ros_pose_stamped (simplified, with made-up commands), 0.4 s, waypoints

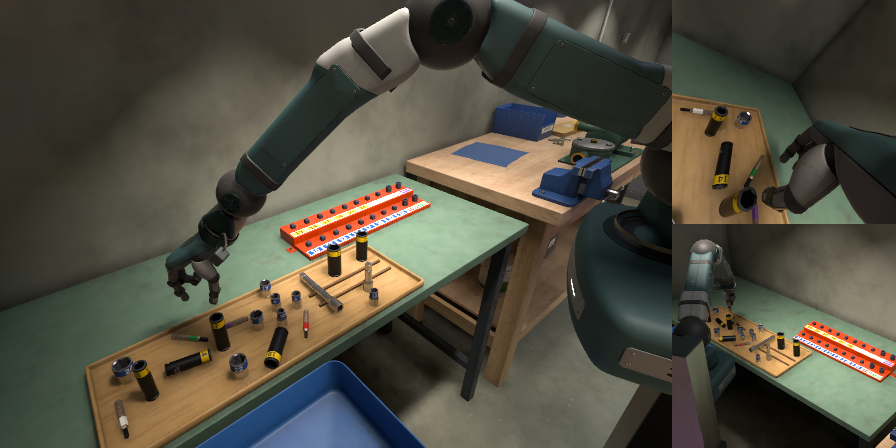R 720 239 119, -1 0 -100, 95 32 -1, 26, tips 15 19 124, 15 75 126, 6 44 74. Base. Camera 239 556 554, 44 -75 -49, -87 -49 -3
pose: {position: {x: 0.7200, y: 0.2388, z: 0.1193}, orientation: {x: -0.584, y: -0.812, z: 0.001, w: 0.004}}
gripper: {position: 0.0256}
thumb: {thumb_x: 0.0151, thumb_y: 0.0188, thumb_z: 0.1245}
index: {index_x: 0.0153, index_y: 0.0751, index_z: 0.1257}
middle: {middle_x: 0.0060, middle_y: 0.0437, middle_z: 0.0742}
base: {forward: 0.0000, left: 0.0000, turn_left: 0.000}

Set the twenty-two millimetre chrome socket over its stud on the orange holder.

pose: {position: {x: 0.7145, y: 0.2403, z: 0.1253}, orientation: {x: -0.573, y: -0.819, z: 0.002, w: -0.004}}
gripper: {position: 0.0257}
thumb: {thumb_x: 0.0152, thumb_y: 0.0186, thumb_z: 0.1245}
index: {index_x: 0.0152, index_y: 0.0752, index_z: 0.1257}
middle: {middle_x: 0.0059, middle_y: 0.0440, middle_z: 0.0737}
base: {forward: 0.0003, left: 0.0000, turn_left: -0.001}
